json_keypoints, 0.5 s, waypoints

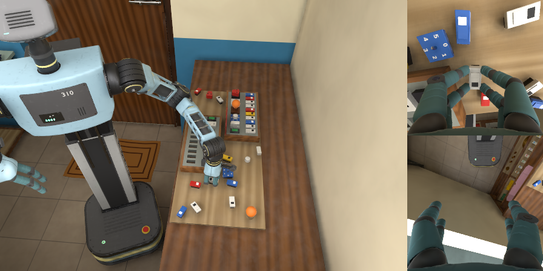R 380 -130 427, 0 0 -100, 0 100 0, 112, tips 19 -66 131, 19 66 131, -19 66 131, -19 -66 131. L 290 469 56, 0 0 -100, 84 -54 0, 15, tips 19 15 129, 19 -15 130, -19 -16 130, -19 15 130. Base. Camera 926 226 1132, -62 20 -76, 30 95 0
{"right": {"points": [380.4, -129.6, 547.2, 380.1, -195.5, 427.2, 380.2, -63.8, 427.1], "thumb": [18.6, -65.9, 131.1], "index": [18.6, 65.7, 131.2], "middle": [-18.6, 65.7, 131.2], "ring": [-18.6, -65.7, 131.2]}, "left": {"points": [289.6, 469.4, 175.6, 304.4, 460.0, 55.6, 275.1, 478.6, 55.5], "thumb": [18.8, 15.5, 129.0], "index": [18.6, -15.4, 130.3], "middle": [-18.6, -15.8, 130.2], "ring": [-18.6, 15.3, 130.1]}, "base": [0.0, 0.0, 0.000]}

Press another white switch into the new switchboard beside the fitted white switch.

{"right": {"points": [379.8, -129.8, 547.2, 379.7, -195.6, 427.2, 379.7, -63.9, 427.3]}, "left": {"points": [197.5, 516.1, 242.5, 200.6, 510.2, 122.2, 183.1, 520.0, 123.0], "thumb": [18.2, -12.6, 112.2], "index": [18.6, 26.8, 97.7], "middle": [-18.6, 26.3, 98.5], "ring": [-18.6, -27.3, 97.6]}}
